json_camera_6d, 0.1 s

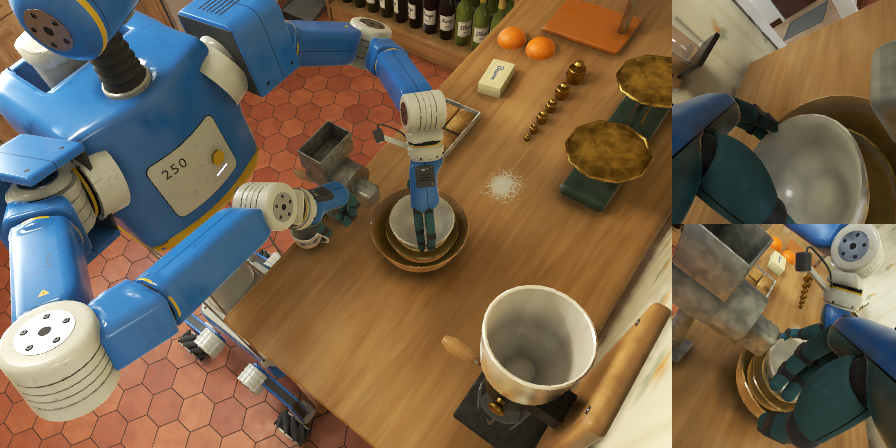R -2 0 943, 17 51 84, 74 -63 24, 22, tips 14 28 124, 21 65 125, 4 65 126. L 171 -9 1041, 13 55 82, -3 -83 56, 96, tips 15 22 118, 21 -112 121, 4 -114 120. Camera 989, -14 -54 -83
{"right": {"position": [-0.002, 0.000, 0.943], "rotation": [-0.653, -0.581, 0.486, 0.739, -0.630, 0.238], "gripper": 0.022, "thumb": [0.014, 0.028, 0.124], "index": [0.021, 0.065, 0.125], "middle": [0.004, 0.065, 0.126]}, "left": {"position": [0.171, -0.009, 1.041], "rotation": [-0.991, 0.096, 0.093, -0.027, -0.826, 0.562], "gripper": 0.096, "thumb": [0.015, 0.022, 0.118], "index": [0.021, -0.112, 0.121], "middle": [0.004, -0.114, 0.120]}}

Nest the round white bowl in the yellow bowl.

{"right": {"position": [-0.003, 0.000, 0.943], "rotation": [-0.653, -0.581, 0.486, 0.739, -0.630, 0.238], "gripper": 0.021, "thumb": [0.013, 0.028, 0.124], "index": [0.021, 0.064, 0.125], "middle": [0.004, 0.065, 0.125]}, "left": {"position": [0.172, 0.000, 1.055], "rotation": [-0.991, 0.097, 0.095, -0.027, -0.826, 0.563], "gripper": 0.096, "thumb": [0.014, 0.006, 0.123], "index": [0.021, -0.096, 0.126], "middle": [0.004, -0.109, 0.122]}}
